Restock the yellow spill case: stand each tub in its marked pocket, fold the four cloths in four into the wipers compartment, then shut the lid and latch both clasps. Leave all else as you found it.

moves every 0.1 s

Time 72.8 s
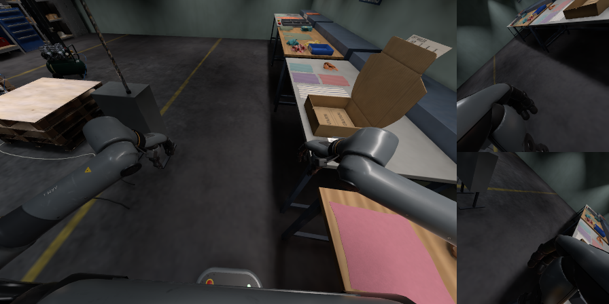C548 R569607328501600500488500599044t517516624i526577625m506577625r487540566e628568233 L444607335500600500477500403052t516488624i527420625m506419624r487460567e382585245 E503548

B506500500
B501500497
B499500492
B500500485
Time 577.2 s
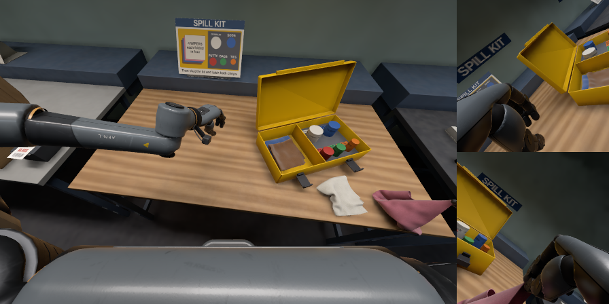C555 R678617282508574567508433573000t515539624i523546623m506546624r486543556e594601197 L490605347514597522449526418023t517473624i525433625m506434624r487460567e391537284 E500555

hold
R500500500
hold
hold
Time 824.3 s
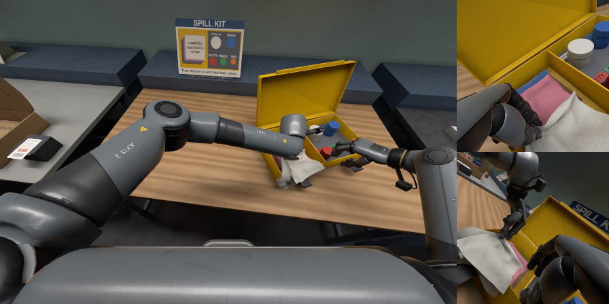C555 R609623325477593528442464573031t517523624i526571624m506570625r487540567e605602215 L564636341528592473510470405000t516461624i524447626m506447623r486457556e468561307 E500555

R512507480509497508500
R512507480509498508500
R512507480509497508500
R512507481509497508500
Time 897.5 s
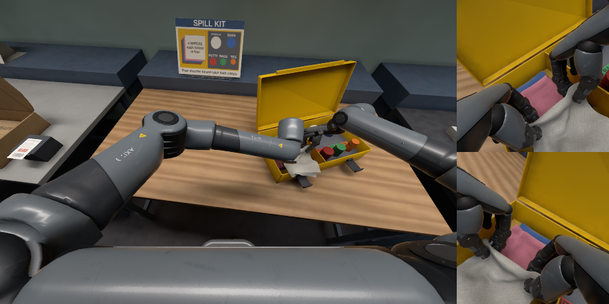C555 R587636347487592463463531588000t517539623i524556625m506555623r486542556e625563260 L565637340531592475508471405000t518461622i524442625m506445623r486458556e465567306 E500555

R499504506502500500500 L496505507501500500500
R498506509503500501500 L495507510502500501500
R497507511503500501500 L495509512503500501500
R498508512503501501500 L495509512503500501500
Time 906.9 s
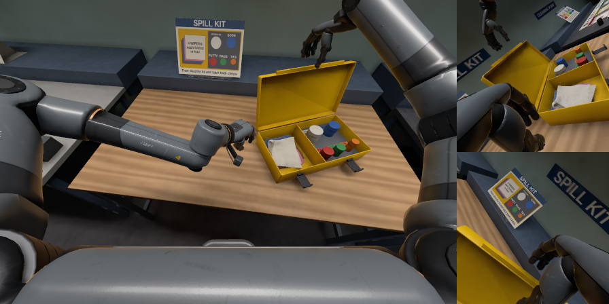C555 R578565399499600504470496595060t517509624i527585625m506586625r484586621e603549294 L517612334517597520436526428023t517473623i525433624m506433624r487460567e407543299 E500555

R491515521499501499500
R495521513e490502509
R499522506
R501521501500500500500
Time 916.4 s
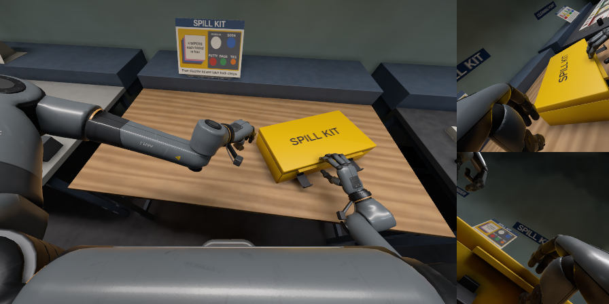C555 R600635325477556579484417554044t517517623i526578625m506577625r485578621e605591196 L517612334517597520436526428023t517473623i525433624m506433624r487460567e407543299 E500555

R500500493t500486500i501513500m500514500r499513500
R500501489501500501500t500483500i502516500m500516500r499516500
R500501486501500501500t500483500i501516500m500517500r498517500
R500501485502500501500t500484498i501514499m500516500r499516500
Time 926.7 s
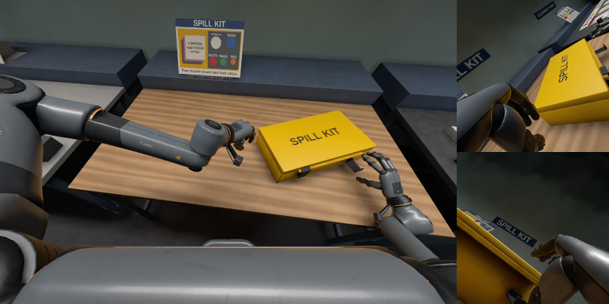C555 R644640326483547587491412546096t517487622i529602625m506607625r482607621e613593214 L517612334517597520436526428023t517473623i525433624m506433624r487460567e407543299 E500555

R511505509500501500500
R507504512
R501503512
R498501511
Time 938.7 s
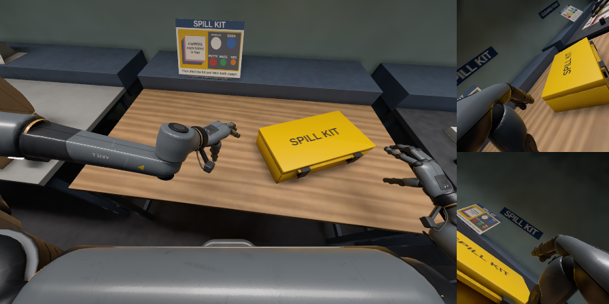C555 R642614313486566574487425565096t517487622i529604624m506607625r482607621e616568193 L498607327517596520438527426096t517513622i529394624m506393625r487460567e391538284 E500555

R497490486495500499500 L493498498
R498492489496500499500 L495498498
R498494491497500500500e497493492 L496499498e498494496
R499496495498500500500e497499494 L497499499e500493498
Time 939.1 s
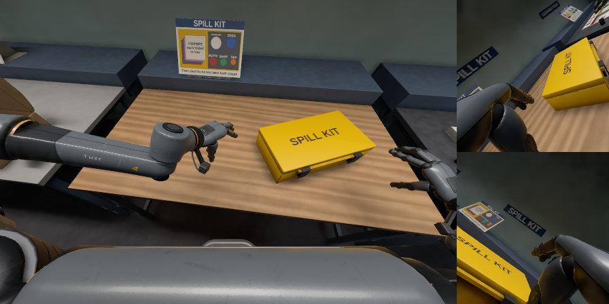C555 R641610308487571570487429570096t517487622i529604624m506607625r482607621e615560188 L496605326517596520438527426096t517513622i529394624m506393625r487460567e389536282 E500555

R500499498
hold
hold
hold
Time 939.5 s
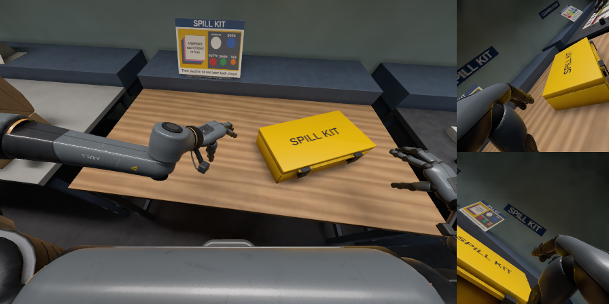C555 R641611308487571569487430570096t517487622i529604624m506607625r482607621e614561187 L496605326517596520438526426096t517513622i529394624m506393625r487460567e389535281 E500555

hold
hold
hold
hold
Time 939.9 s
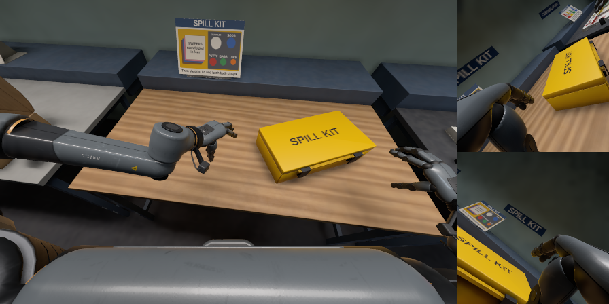C555 R641611308487571569487430570096t517487622i529604624m506607625r482607621e614561187 L496605326517596520438526426096t517513622i529394624m506393625r487460567e389535281 E500555

hold
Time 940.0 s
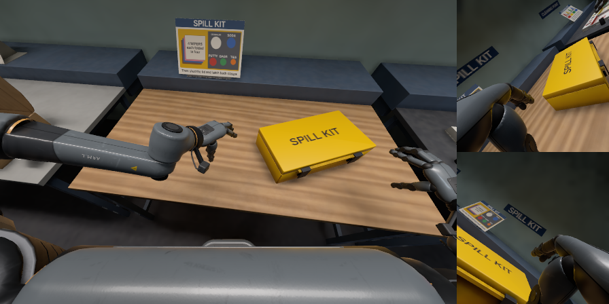C555 R641611308487571569487430570096t517487622i529604624m506607625r482607621e614561187 L496605326517596520438526426096t517513622i529394624m506393625r487460567e389535281 E500555

hold
hold
hold
hold
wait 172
done
